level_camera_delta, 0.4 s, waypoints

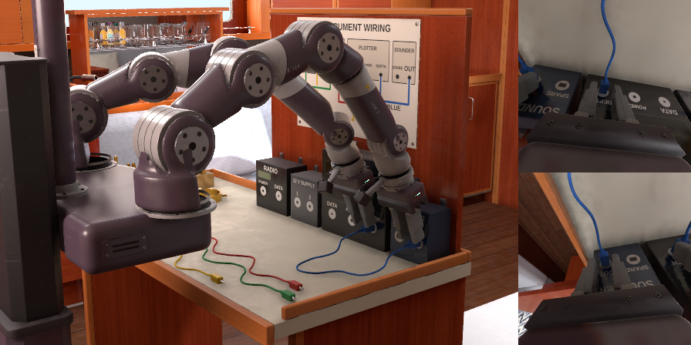R 310 483 1498, 27 94 20, -58 -1 81, 28. L 227 482 1609, 28 94 20, -58 0 81, 28. Base. Camera 1398, 0 23 97, 100 1 0

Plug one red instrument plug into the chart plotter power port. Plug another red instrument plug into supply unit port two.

R464451479500524499500 L438451521500477500500 B500500500
